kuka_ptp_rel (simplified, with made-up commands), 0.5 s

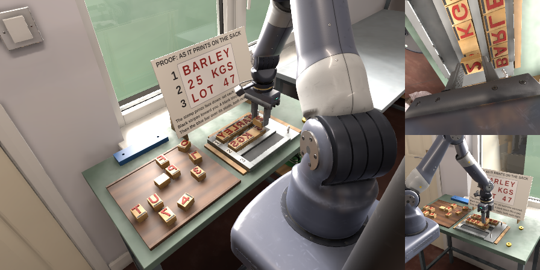R joints 33 48 96 1 36 -124, 417 -229 77, 0 1 -100, 100 0 0, 39. Torso joints 507. Base. Camera -56 364 621, 63 -46 -63, -64 -77 -8

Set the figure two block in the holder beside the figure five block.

PTP_REL {A1 2.81, A2 2.25, A3 -3.39, A4 -0.29, A5 1.33, A6 -2.99}
GRIP(29.0)
